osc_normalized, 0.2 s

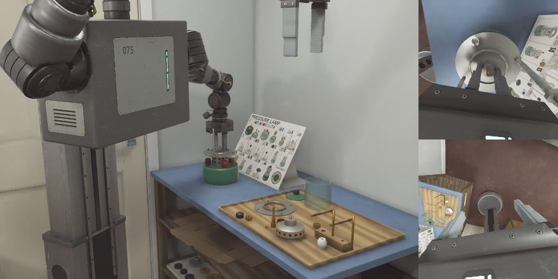R 555 -102 607, 0 0 -100, 0 -100 0, 110. L -143 802 142, 1 0 -100, 50 86 0, 28. Base. Camera 832 -853 639, -51 83 -23, 85 52 -2

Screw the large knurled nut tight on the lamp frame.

[0.000, 0.000, 0.000, 0.000, 0.000, 0.000, -1.00, 0.002, 0.000, -0.001, 0.001, 0.004, -0.408, 0.54, 0.000, 0.000, 0.000]
